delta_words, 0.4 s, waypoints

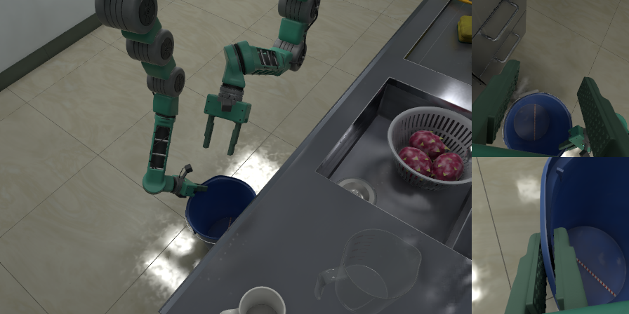R -183 1340 823, 70 66 28, 63 -39 -67, 10. L -86 828 628, -27 71 -65, -93 0 38, 60. Camera 1575, -4 81 59, 100 5 0

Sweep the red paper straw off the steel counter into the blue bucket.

R left 1 down 5 away 2 tipnear 1 close 10 L right 0 tipaway 0
